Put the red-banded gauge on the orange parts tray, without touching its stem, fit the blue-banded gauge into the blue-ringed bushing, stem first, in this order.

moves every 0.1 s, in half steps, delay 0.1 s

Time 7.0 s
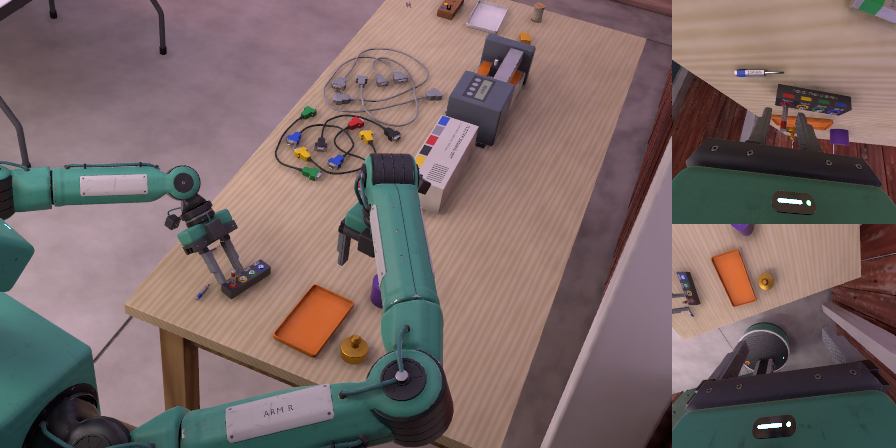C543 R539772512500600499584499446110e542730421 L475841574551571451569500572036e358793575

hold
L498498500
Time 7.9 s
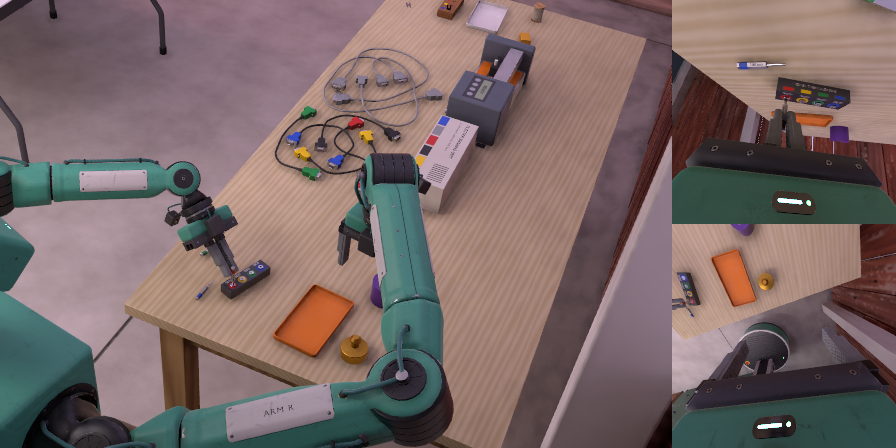C543 R539772512500600499584499446110e542730421 L475837573551571451569500572007e357791576

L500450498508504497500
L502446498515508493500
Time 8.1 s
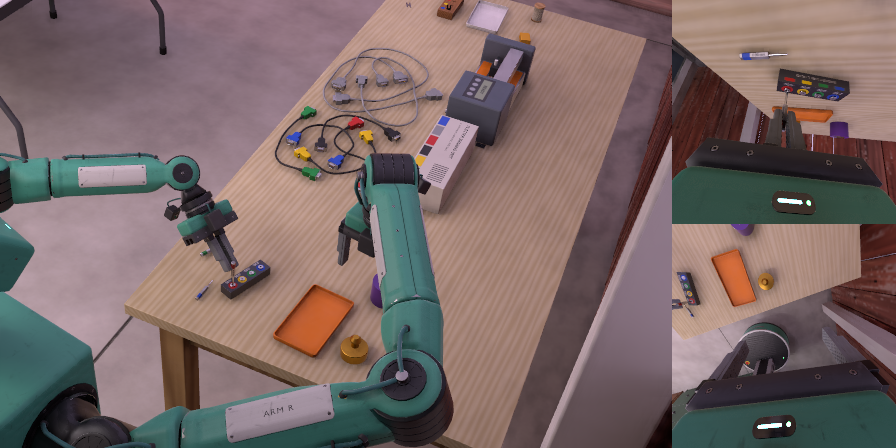C543 R539772512500600499584499446110e542730421 L475833573551571452569499572007e357790576

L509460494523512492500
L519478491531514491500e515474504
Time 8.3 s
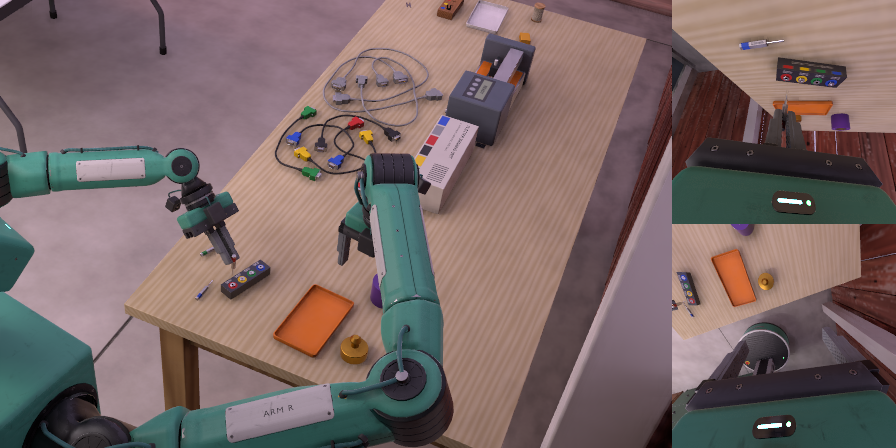C543 R539772512500600499584499446110e542730421 L476828573551573455572493569007e357787577

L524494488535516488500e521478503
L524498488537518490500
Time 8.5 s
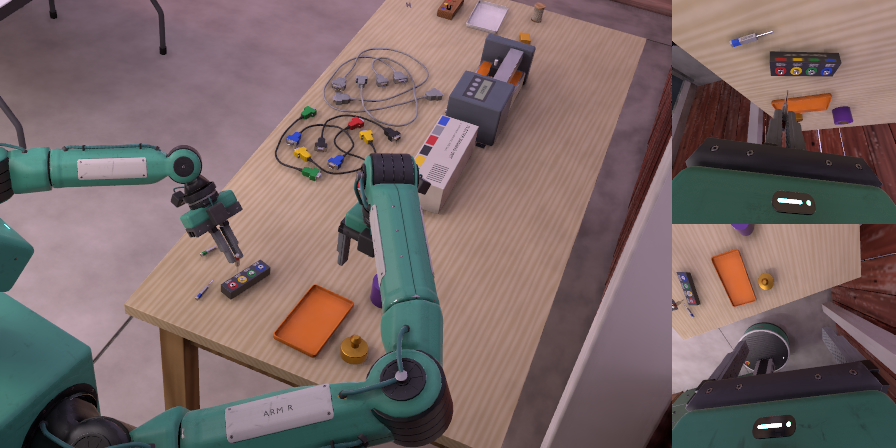C543 R539772512500600499584499446110e542730421 L478826572551576461575482564007e358784577

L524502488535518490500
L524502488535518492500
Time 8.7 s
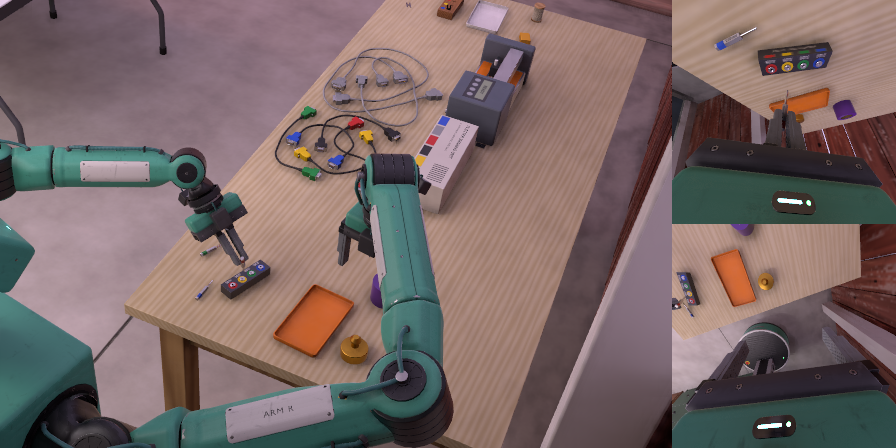C543 R539772512500600499584499446110e542730421 L481827571552579467578472555007e359782578

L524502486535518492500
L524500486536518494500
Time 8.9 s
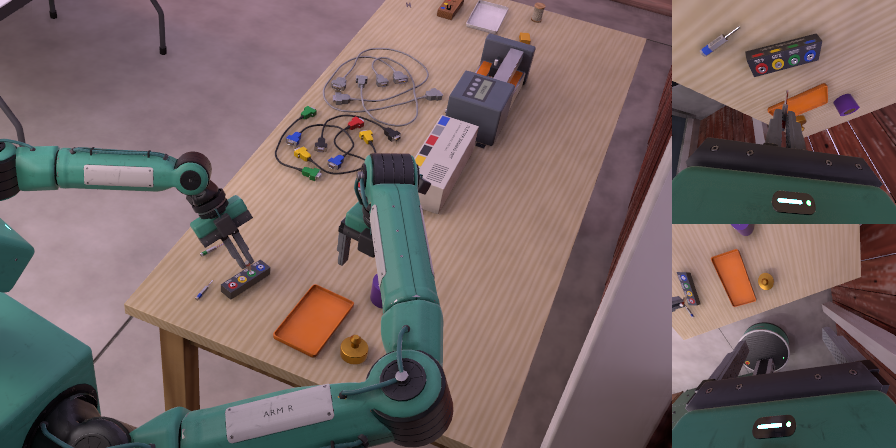C543 R539772512500600499584499446110e542730421 L484827570552581474581463546007e362781577

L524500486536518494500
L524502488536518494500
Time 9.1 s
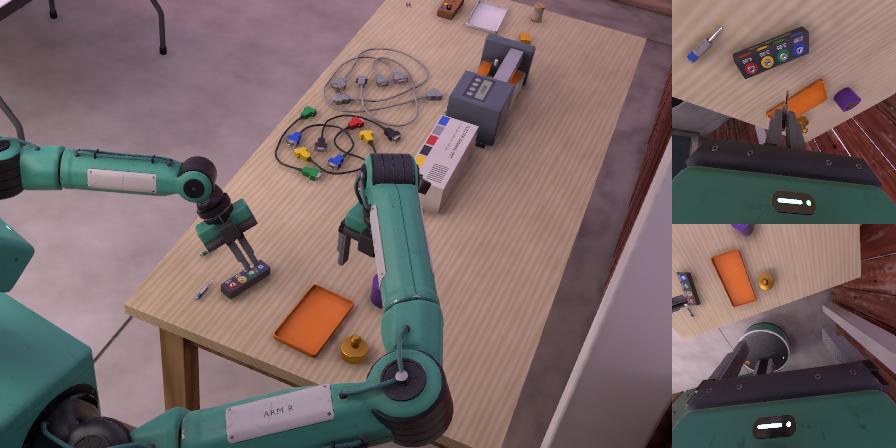C543 R539772512500600499584499446110e542730421 L487827569552583481583456535007e364779577

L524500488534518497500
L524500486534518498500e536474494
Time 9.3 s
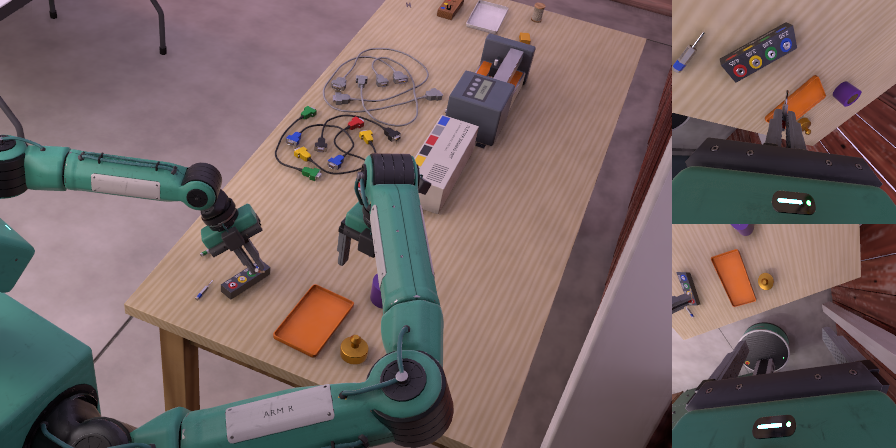C543 R539772512500600499584499446110e542730421 L490828568553584488584451524007e367778577

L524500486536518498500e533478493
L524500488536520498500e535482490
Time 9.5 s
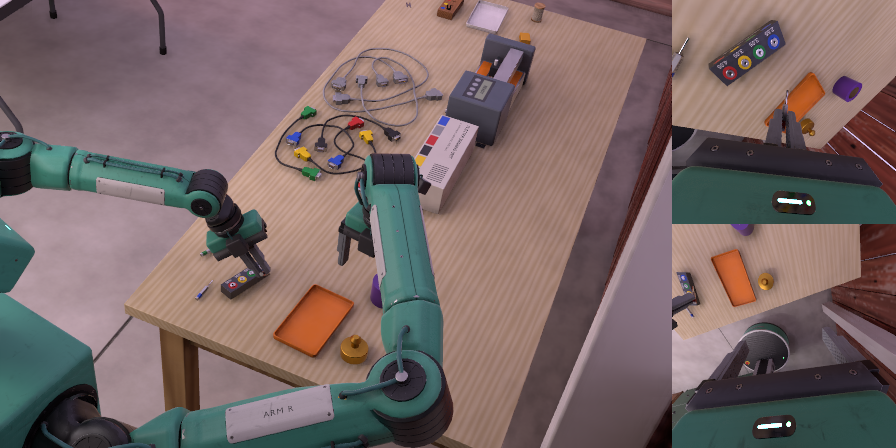C543 R539772512500600499584499446110e542730421 L493828566553585495585448512007e370775576

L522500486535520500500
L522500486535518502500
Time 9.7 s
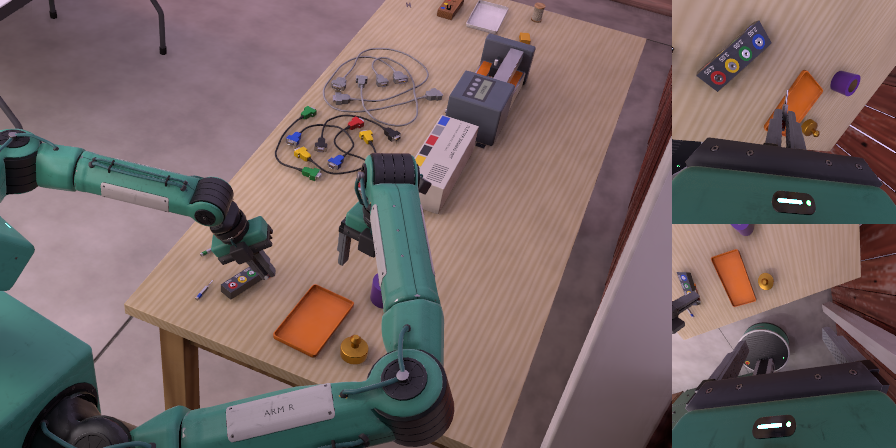C543 R539771512500600499584499446110e542730421 L495828565553585502585447499007e373773575

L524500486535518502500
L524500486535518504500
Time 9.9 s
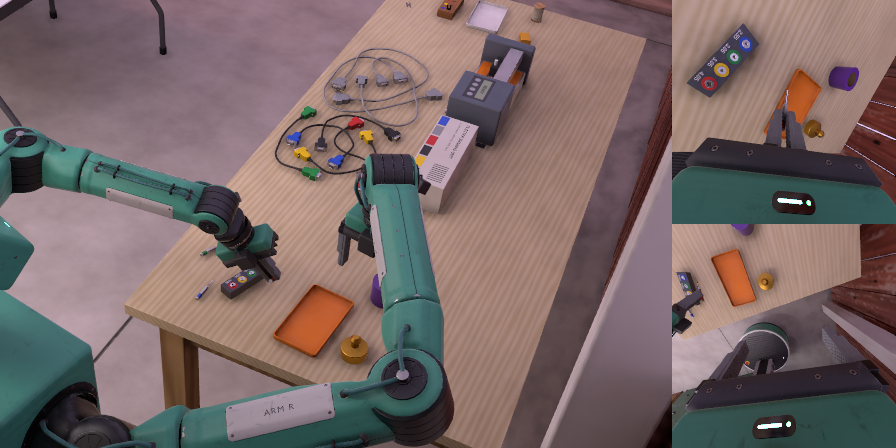C543 R539772512500600499584499446110e542730421 L499828563552585511585450483007e379770574

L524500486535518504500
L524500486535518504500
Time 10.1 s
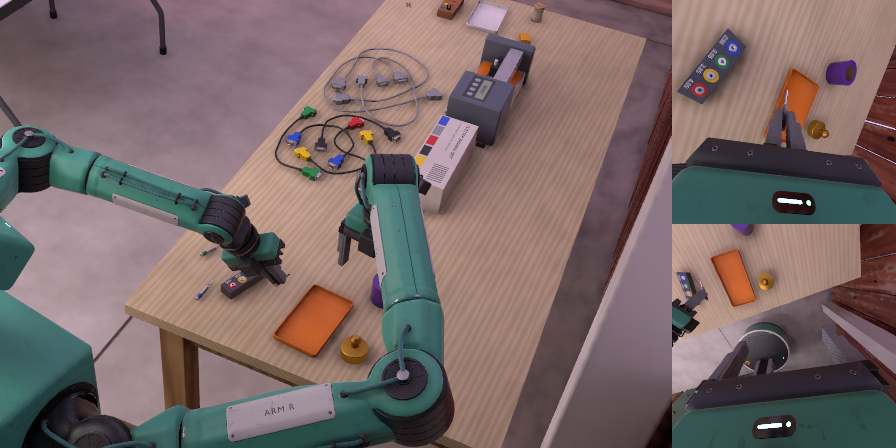C543 R539772512500600499584499446110e542730421 L502829562552584519584454471007e383768572

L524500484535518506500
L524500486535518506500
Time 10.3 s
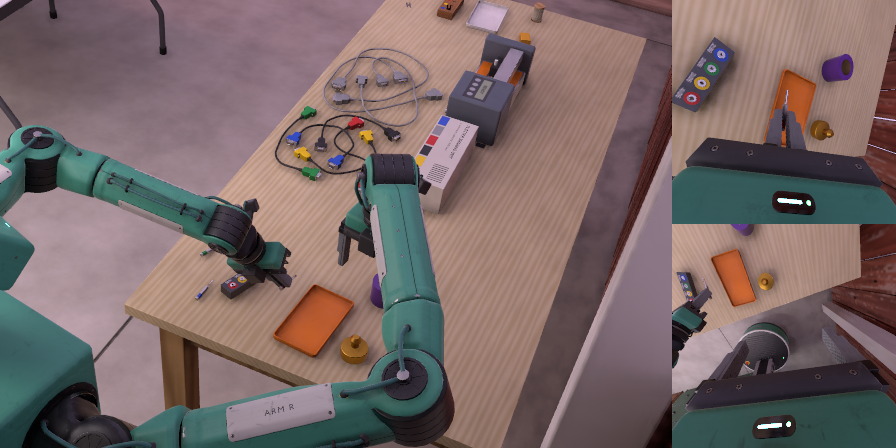C543 R539772512500600499584499446110e542730421 L504829560552582524583459463007e385767571

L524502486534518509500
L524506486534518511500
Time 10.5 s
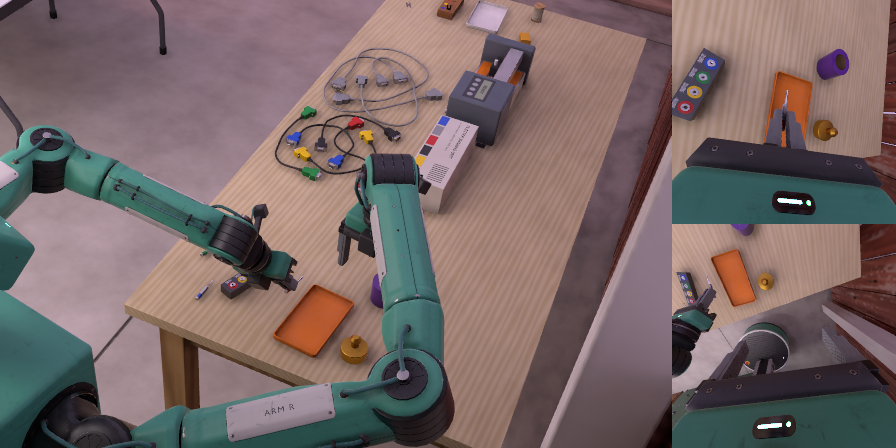C543 R539772512500600499584499446110e542730421 L507829559551580531581466453007e390765569

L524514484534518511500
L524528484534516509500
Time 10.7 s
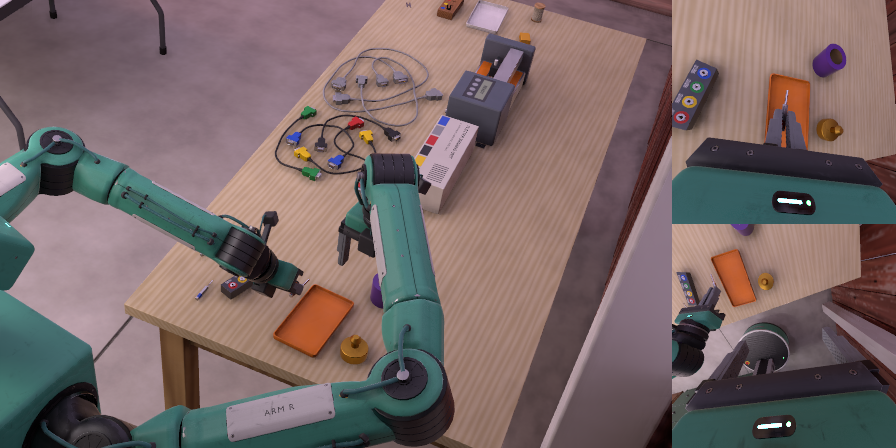C543 R539772512500600499584499446110e542730421 L510830557550578537579476444007e395764566

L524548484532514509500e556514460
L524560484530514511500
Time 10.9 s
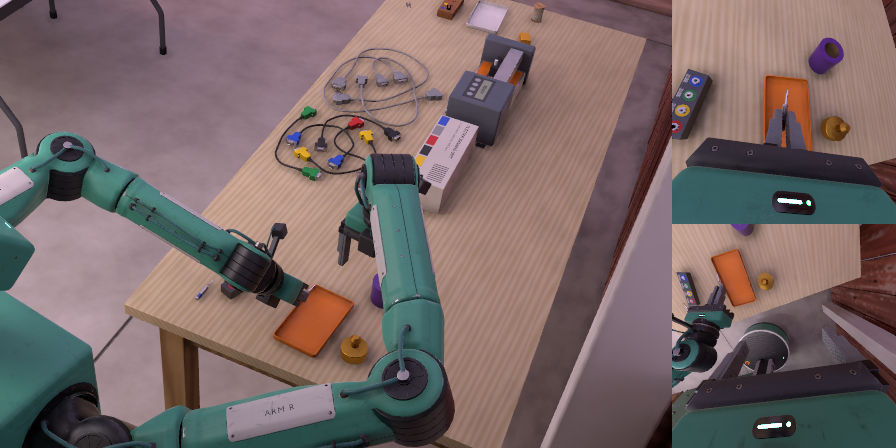C543 R539772512500600499584499446110e542730421 L512834556550575543576486437007e400764563

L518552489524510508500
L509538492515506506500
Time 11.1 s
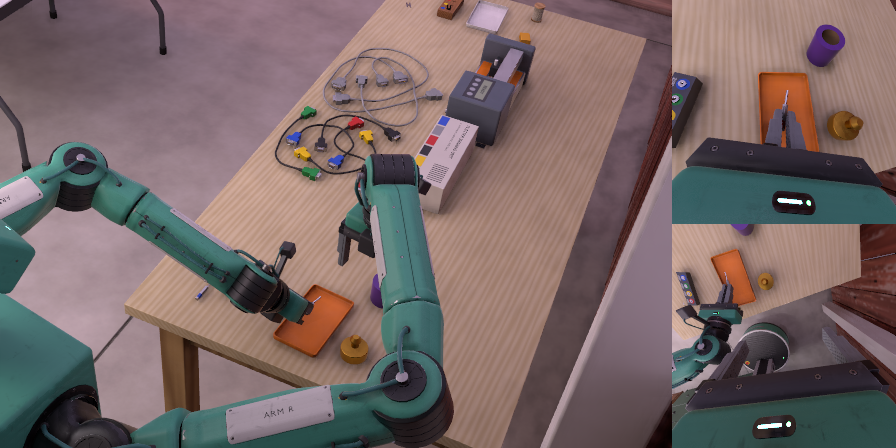C543 R539772512500600499584499446110e542730421 L515841554549572549573496432007e406765559

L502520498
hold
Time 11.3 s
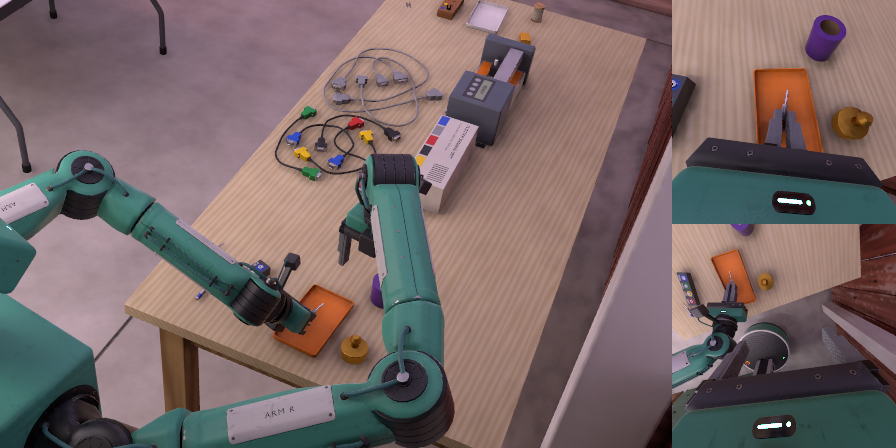C543 R539772512500600499584499446110e542730421 L516845554549571551572500431007e409768556

hold
hold
hold
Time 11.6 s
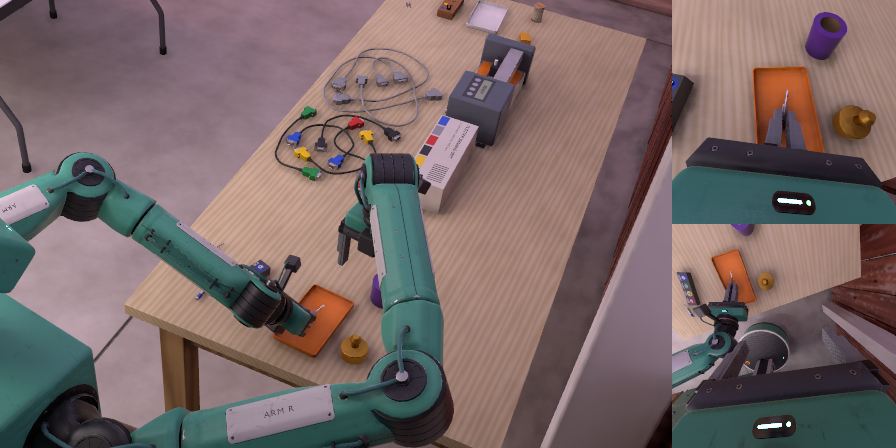C543 R539772512500600499584499446110e542730421 L516845554549571551572500431007e409768556

L498498498498500502500
L498498498497500505500
L498498500493500507500
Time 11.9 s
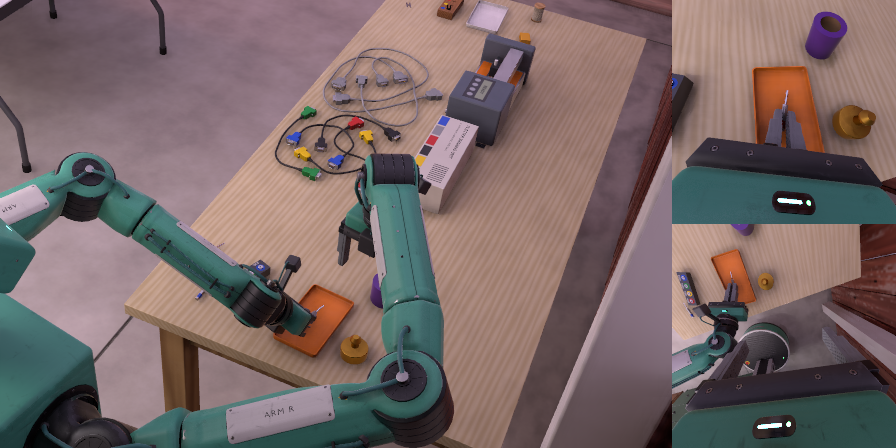C543 R539772512500600499584499446110e542730421 L516845553548571551572500431007e409768555

L496498501489500508500
L496498499491500508500
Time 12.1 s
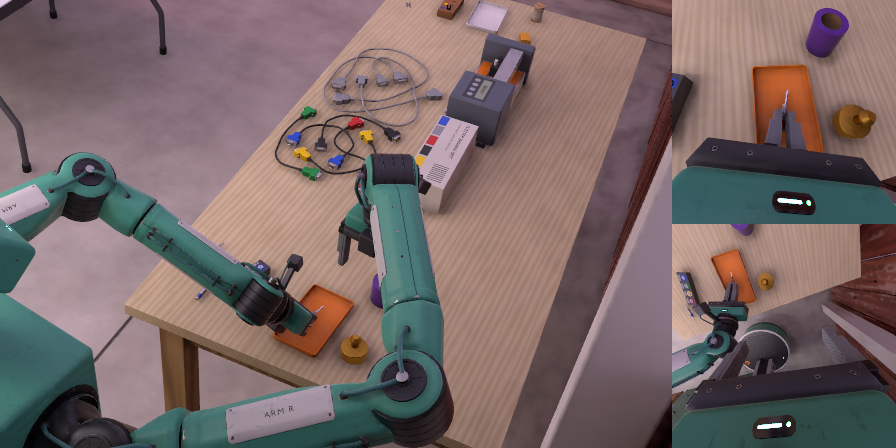C543 R539772512500600499584499446110e542730421 L516845554546574549572501431007e409768555

L498498498493500505500
hold
